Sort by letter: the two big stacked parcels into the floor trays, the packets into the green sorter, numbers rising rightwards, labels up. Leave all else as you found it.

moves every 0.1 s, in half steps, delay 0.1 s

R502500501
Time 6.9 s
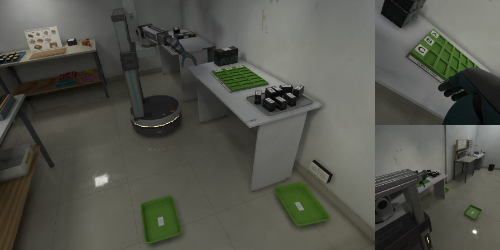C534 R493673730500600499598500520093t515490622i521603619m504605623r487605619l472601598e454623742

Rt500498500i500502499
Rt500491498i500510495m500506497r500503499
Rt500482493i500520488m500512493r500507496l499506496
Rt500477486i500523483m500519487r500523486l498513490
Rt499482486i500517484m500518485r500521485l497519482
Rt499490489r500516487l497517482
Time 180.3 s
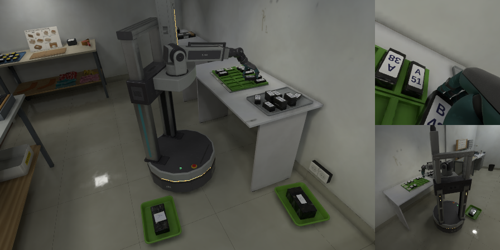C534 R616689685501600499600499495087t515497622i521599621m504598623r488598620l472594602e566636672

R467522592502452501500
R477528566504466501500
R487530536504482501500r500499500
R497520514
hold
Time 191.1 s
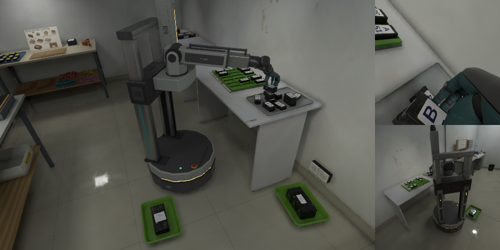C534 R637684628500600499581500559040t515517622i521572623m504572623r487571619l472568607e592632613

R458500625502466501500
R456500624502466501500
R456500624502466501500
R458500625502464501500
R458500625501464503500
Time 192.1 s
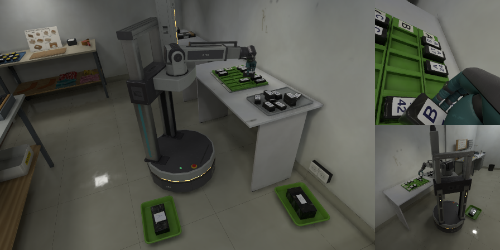C534 R614684696500600499529501596040t515517622i521572623m504572623r487571619l472568607e585632662

R458504625502466501500
R458506625502468501500
R458508625502468501500
R458510625502470501500
R458514625502470501500
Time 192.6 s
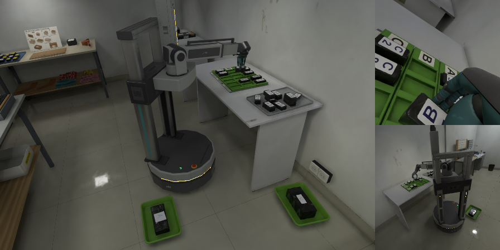C534 R602686730500600499499501600040t515517622i521572623m504572623r487571619l472568607e584633691

R459520621502472501500
R463528612504476501500
R469534593504482501500
R481538559502490501500
R493534527502496501500
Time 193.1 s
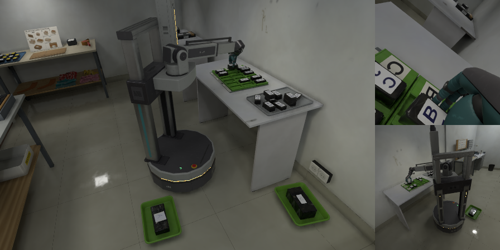C534 R592692761500600499476501597040t515517622i521572623m504572623r487571619l472568607e583639720

R499520508
hold
hold
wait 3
R503496497
hold
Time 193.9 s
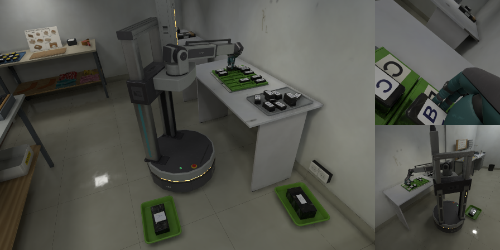C534 R590697765500600500474500597040t515517622i521572623m504572623r487571619l472568607e582643723

hold
hold
R499502497500494500500
R499506497500488500500
R501508498500490500500
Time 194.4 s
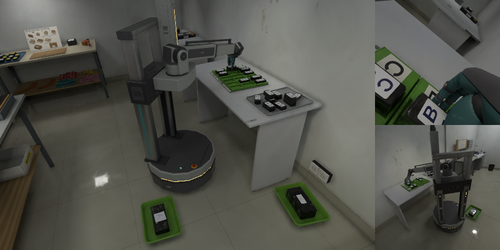C534 R590697764500600500471500596040t515517622i521572623m504572623r487571619l472568607e583643723

R501510498
R499510497
R501510498
R501510498
R501510498
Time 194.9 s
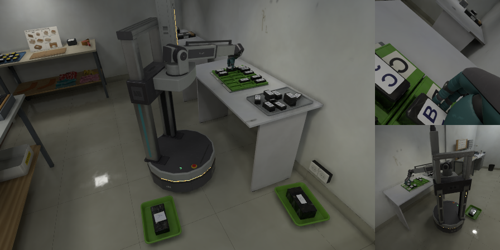C534 R590700765500600500468500595040t515517622i521572623m504572623r487571619l472568607e584646724

R501510498
R501510498
R501510498
R501498498
hold
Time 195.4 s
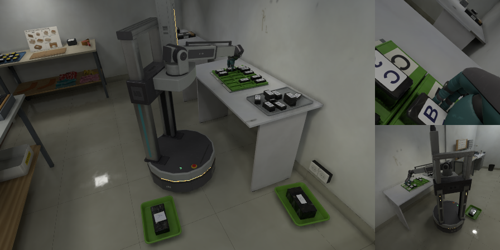C534 R590702765500600500468500595039t515517622i521572623m504572623r487571619l472568607e584648724

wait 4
Rt500509499i499495500m501497500
Rt500502500i500499500m500499500r500499500
Rt500499500i500501500m500501500r500501500
Rl500501500
Rt500499500i500501500m500501500r500502500l500502500
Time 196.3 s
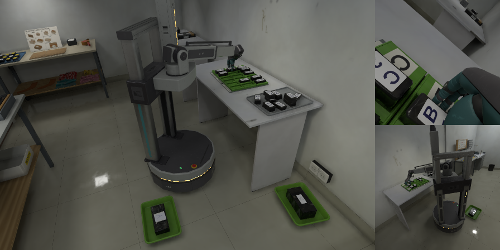C534 R590702765500600500468500595042t515516622i521573623m504573623r487572620l472568607e584648724

Ri500501500m500501500
Rt500497500i500503500m500503500r500504500l500504500
Rt500496500i500504500m500504500r500504500l500504500
Rt500498500i500504500m500505500r500505500l501503500
Rt500501500i500503500m500504500r500505500l501504500
R501496498t500503500i500502500l501506499
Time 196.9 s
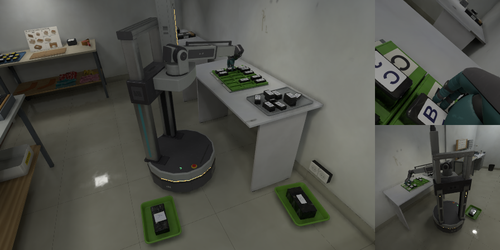C534 R590702765500600500468500595050t515512622i521577623m504577623r487577620l472573607e584648724

R503484499l500507499
R503470499l499506499
R501468496
R499476496
R501486498
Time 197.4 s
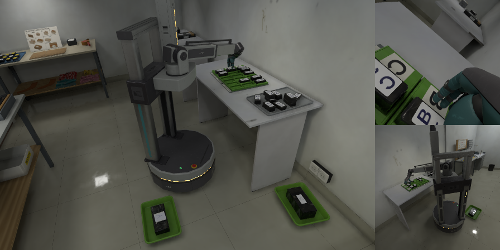C534 R590697765500600500468500595049t515515622i521579623m504579623r487580620l472581606e584643724

hold
hold
R501496496
R505484491t500497500i500504500m500504500r500503500l500503499
R511472481500504500500t500493500i500507500m500507500r500507500l500506498
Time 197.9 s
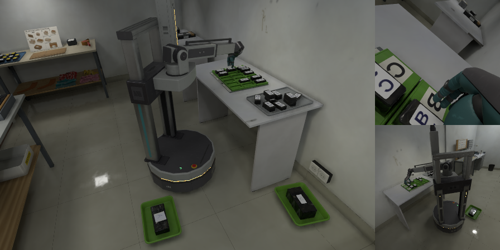C534 R590695764500600500468500595049t515515622i521579623m504580623r487580620l472582606e584641723

R524474451500512500500t500490500i500510500m500510500r500510500l500509497
R538482422500518500500t500489500i500511499m500511500r500511500l500508497
R549486403500524500500t500489500i500511498m500511500r501510500l500507498
R556488390500528500500t500489500i500510498m500511500r501511500l500507497
R557490387500532500500t500491500i500508498m500509500r500506500l500506497
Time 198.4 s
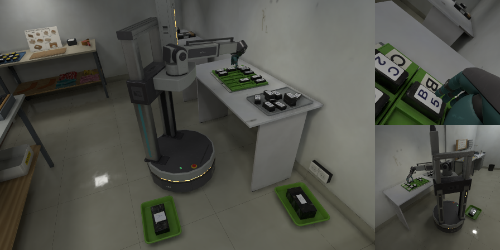C534 R598690749500600500480500598075t515502622i521593622m504593623r487593620l472592603e587637709

R560492385500534500500r500505500l500505497
R560494385498534499500r500503500
R558494385498536499500
R558494383497538501500
R560496383498538499500
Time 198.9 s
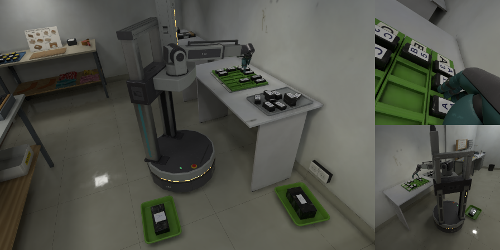C534 R613688719500600500512500599093t515493622i521601620m503602623r488602620l472599600e591635681

R560496385498538499500
R558496385500540500500
R558498385500540500500
R560498383498540499500
R560498385498538499500
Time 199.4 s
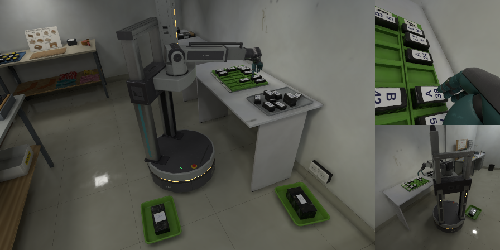C534 R628687687499600501547499588093t515493622i521601620m503602623r488603620l472599600e595634656

R560498385498540499500
R558498385498540499500
R558498385498538499500
R560498383498538499500
R560498383498538499500
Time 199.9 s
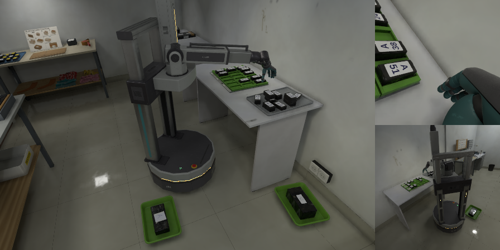C534 R644686657499600501575500566093t515493622i521601620m503602623r488603620l472599600e601634635

R560498383498536499500
R560500385498534499500
R560500385498532499500
R560500385498530499500
R555500392498528499500
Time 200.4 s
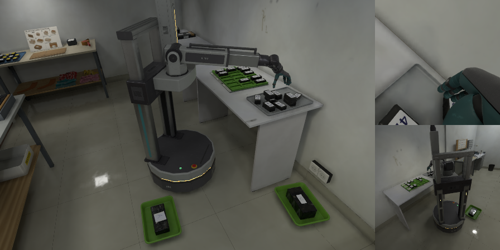C534 R661686623499600501593500536093t515493622i521601620m503602623r488602620l472599600e613634610

R550502405498524499500
R537506430498514499500
R524510457498508499500
R511508481
hold
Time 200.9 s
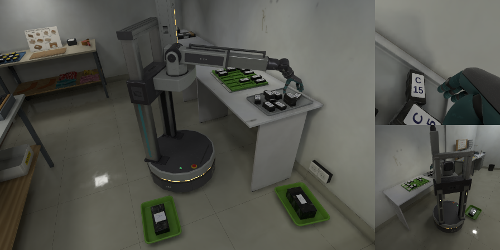C534 R670687604499600500598501521093t515493622i521601620m503602623r488602620l472599600e620635600

hold
hold
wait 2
R498500499
hold
R500500500
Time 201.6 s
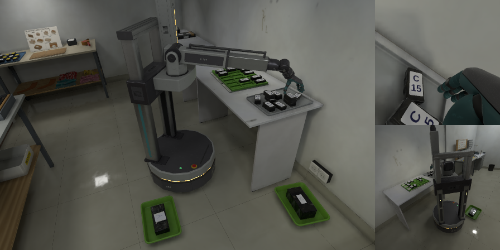C534 R670687603500600500598501521093t515493622i521601620m503602623r488602620l472599600e620635600

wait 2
Ri500499501m501500500r500499500l500499501
Rt500504500i500495502m501496500r500495500l500496502
Rt500508500i500492502m500493500r500492500l500494503
Rt500510499i500490502m500490499r500490500l500492503
Rt500510500i500490502m500489500r500490500l500492503
Rt500510500i500492501m500490500r500491500l500493503
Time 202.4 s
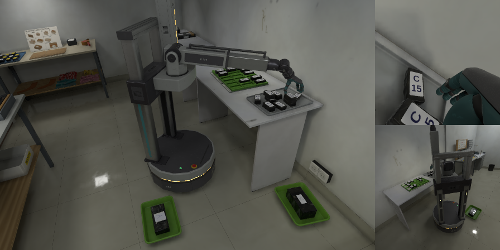C534 R670687604500600500598501521079t515500622i521593622m504595623r488595620l472594602e620635600

Rt500503500i500493500m500501500
Rt500497500i500499500m500499500r500501500l500505498
Rt500499500i500499500m500497500r500499500l500503499
Rt500502500i500501500l500499500
Rt500505500
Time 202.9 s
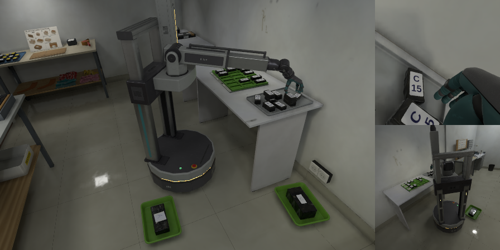C534 R670687604500600500598501521066t515505622i521585623m504588623r488588620l472591604e620635600

Rt500503500i500499500l500496501
R498502499t500507499i500496500m500498499
R496510505t500501500i499500500m500500499l500503499
R494518511501498498500i500501500l501498501
R494528511m500501500
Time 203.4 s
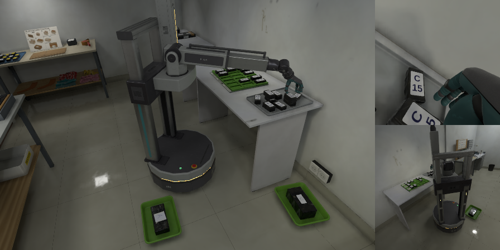C534 R670688604500600500598501521056t516512622i521583623m504584622r488586620l472587605e620636600

R493534508l501497501
R497530503l500501500
R500522500
R500512500
hold
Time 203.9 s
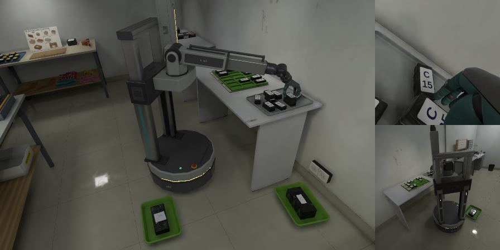C534 R669696606500600500598500522059t515510622i521584623m504585622r488586620l473586605e619643602

hold
hold
R501500498t500504500i500496500m500497501r500498500l500497501
Rt500507500i500493500m500493501r500494500l500494502
Rt500510500i500490500m500490500r500491500l500491502
Rt500509500i500493500m500489500r500489500l500490502
